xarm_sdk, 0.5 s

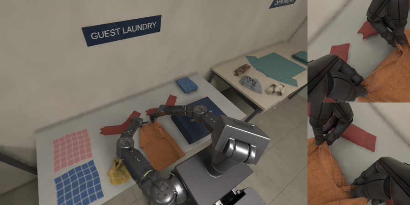R 611 -59 44, -24 4 -97, 92 34 -21, 0, tips 14 37 105, 19 45 106, 3 43 107, -11 38 103, -23 40 92. L 612 57 45, -23 -6 -97, -93 31 20, 0, tips 12 -35 105, 18 -45 106, 4 -43 106, -10 -38 103, -24 -40 91. Base. Camera 49 302 1116, 54 -34 -77, -48 -88 5
right.set_servo_cartesian([611.2, -58.7, 43.7, -167.6, -6.9, 108.7])
right.set_gripper_position(0)
right.move_thumb(13.6, 37.3, 105.1)
right.move_index(19.0, 45.5, 106.5)
right.move_middle(3.3, 42.6, 106.6)
right.move_ring(-10.8, 38.0, 102.6)
right.move_little(-23.3, 40.1, 92.0)
left.set_servo_cartesian([611.8, 56.9, 44.5, 168.1, -7.1, -106.8])
left.set_gripper_position(0)
left.move_thumb(12.4, -34.9, 105.0)
left.move_index(18.4, -44.9, 106.2)
left.move_middle(3.7, -43.3, 105.9)
left.move_ring(-10.5, -38.3, 102.5)
left.move_little(-23.5, -39.6, 91.3)
base.move(0.0, 0.0, 0.0)

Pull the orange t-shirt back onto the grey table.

right.set_servo_cartesian([634.8, -58.4, 20.7, -165.5, -6.7, 108.0])
right.move_thumb(20.9, 84.3, 70.9)
right.move_index(14.3, 15.1, 89.1)
right.move_middle(4.6, 26.6, 97.3)
right.move_ring(-10.7, 37.8, 102.5)
right.move_little(-23.3, 40.0, 92.0)
left.set_servo_cartesian([635.2, 57.0, 21.3, 166.0, -6.8, -106.2])
left.move_thumb(20.1, -79.9, 71.6)
left.move_index(14.8, -17.7, 90.8)
left.move_middle(4.3, -28.9, 97.3)
left.move_ring(-10.4, -38.8, 102.1)
base.move(0.2, 0.0, 0.0)
